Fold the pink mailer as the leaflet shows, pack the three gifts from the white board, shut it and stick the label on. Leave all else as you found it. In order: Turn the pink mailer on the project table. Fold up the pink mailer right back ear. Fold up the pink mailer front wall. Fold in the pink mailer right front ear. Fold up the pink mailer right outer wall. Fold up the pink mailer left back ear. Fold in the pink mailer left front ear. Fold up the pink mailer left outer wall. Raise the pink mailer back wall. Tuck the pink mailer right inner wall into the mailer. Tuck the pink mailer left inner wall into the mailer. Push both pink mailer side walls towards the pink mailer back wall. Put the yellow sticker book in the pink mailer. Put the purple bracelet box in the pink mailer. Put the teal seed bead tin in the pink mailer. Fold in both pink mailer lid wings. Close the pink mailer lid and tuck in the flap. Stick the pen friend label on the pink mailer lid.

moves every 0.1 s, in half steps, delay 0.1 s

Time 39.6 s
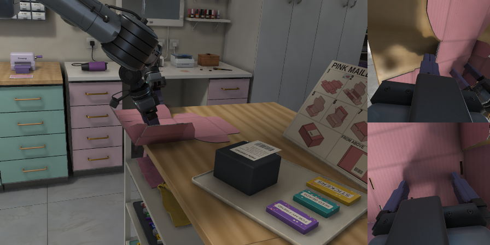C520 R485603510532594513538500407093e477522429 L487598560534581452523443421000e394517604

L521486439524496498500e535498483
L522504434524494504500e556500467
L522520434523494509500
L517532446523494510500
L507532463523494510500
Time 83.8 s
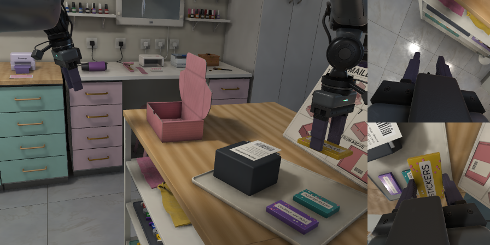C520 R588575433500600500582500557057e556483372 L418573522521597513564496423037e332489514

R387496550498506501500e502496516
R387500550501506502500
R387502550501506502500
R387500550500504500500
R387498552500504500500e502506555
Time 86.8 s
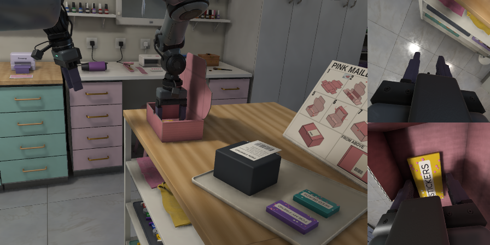C520 R497602524500600500594500534071e504497459 L418573522521597513564496423037e332488514

R500450500500500500497
R501418496500498500500
R504396483500494500500
R512404451500492500500
R522432418498494501500
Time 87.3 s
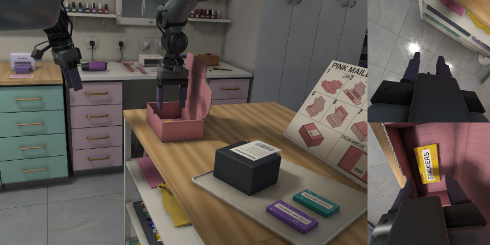C520 R498582521500600501593499537068e514486457 L418573522521597513564496423037e332488514

R528462394498494501500e594466426
R532484384498492501500e588480417
R533496382498492501500e579488414
R533498382498494501500e570490410
R534496384499494502500e562492403
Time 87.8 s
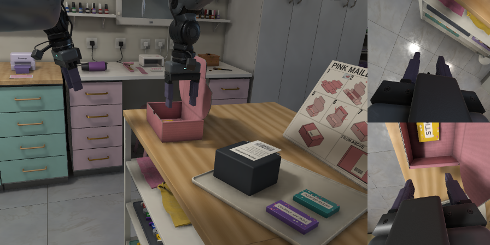C520 R506574492501600501590499543068e539477436 L418573522521597513564496423037e332489514

R538496385498494501500
R545498387500492500500
R551500392498492501500
R560500396498494501500
R568500402500494500500
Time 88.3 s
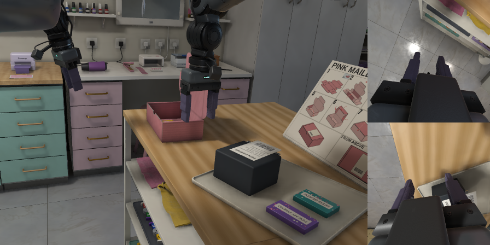C520 R519574460500600500587500549068e553476406 L418573522521597513564496423037e332489514

R572500403500492500500e511500373
R572500405498492501500
R573500407498494501500
R572500405500494500500
R572500405500494500500
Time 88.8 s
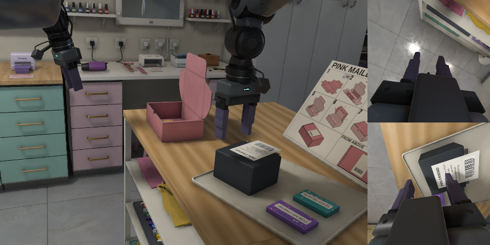C520 R539573433500600500584500555068e556477371 L418573522521597513564496423037e332488514

R574502404499494498500e462516394
R574502404499492498500e458520403
R571504407500492500500e460510417
R567522415500494500500
R557538425498494499500
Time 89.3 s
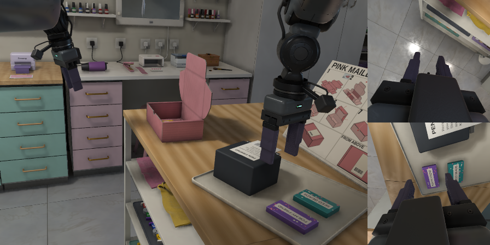C520 R560575407500600501580500560068e546481342 L418573522521597513564496423037e332489514

R532528457
R511510487500498500500
hold
hold
R500528500
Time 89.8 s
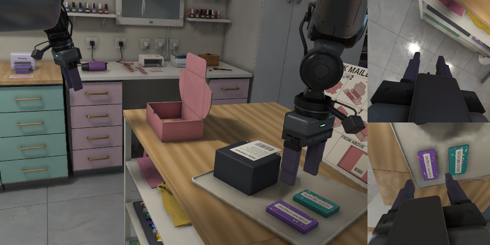C520 R566579399500600500578500562068e542481337 L418573522521597513564496423037e332489514

R500558500
R498568501
R500566500
R502564499501502498500
R500560500
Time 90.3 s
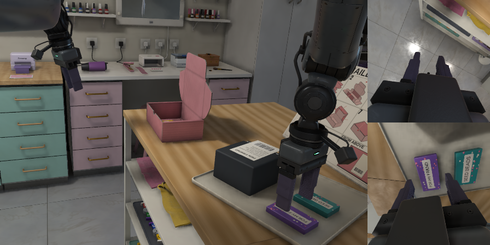C520 R566595399500600500578500562068e546481343 L418573522521597513564496423037e332489514

R498538501
R500510500500500500500
hold
R500498500500500500497
R500500500
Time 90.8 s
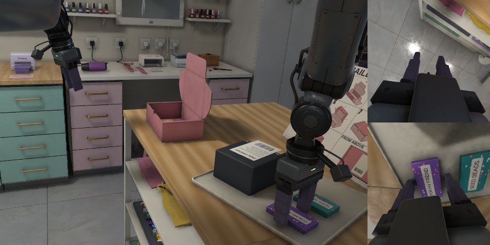C520 R566602399500600500579500562068e548481347 L418573522521597513564496423037e332489514

hold
R500500500
R500500500500500500497
hold
R500500500500500500497
hold
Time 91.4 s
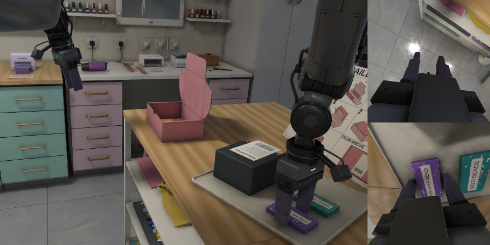C520 R566602399500600500579500562062e548481347 L418573522521597513564496423037e332489514

R500500500500500500497
hold
R500500500500500500497
hold
R500500500500500500497
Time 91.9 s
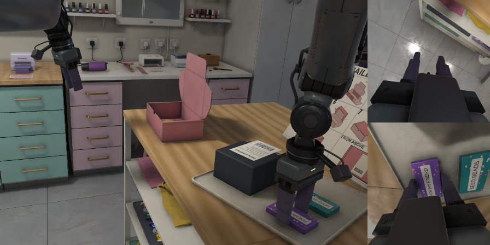C520 R566602399500600500579500562053e548481347 L418573522521597513564496423037e332489514

hold
R500500500500500500497
hold
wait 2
R500446500500502500500
R497392505500506500500
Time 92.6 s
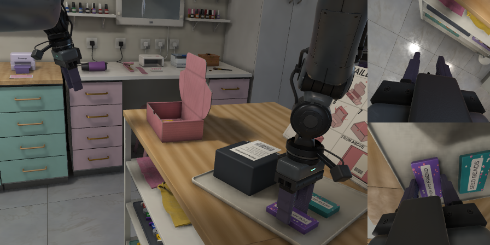C520 R566600399500600500579500562049e548481347 L418573522521597513564496423037e332489514

R488382516500508500500
R472394536500506500500
R451428566500506500500
R434464587499506502500
R426486598499506502500
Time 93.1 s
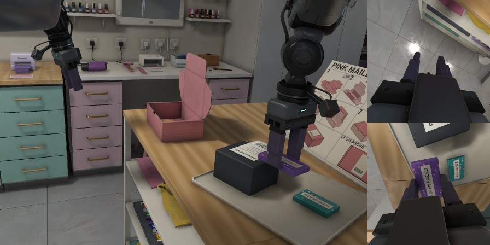C520 R557574410501600500583499556049e545479340 L418573522521597513564496423037e332489514

R425496600500506500500
R422500599500506500500
R422500599500506500500e531498620
R425500600500506500500e522494626
R425500600501506502500e511498629
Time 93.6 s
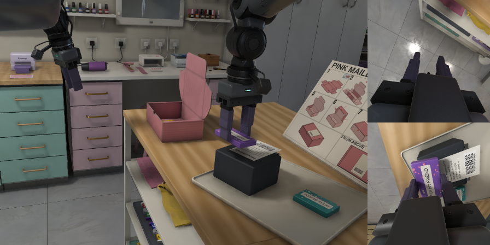C520 R534574440501600500586500551049e556479376 L418573522521597513564496423037e332488514

R424500598501506502500e500498628
R427500600500506500500
R432500604500508500500
R437500607e467488626
R448502611502506499500e456482619
